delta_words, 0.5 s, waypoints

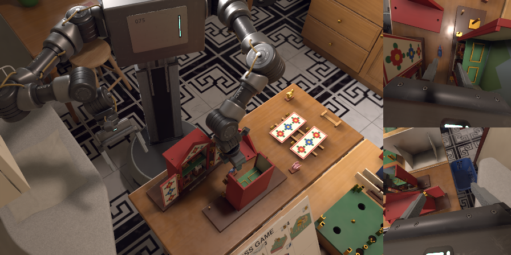R -217 973 571, 41 71 -58, -81 0 -58, 110. L 149 1160 656, 21 97 10, 54 -2 -84, 42. Base. Camera 1314, -1 82 58, 100 1 0

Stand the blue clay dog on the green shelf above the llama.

R right 0 L left 5 down 75 away 21 ccw 10 tipleft 2 B500500500
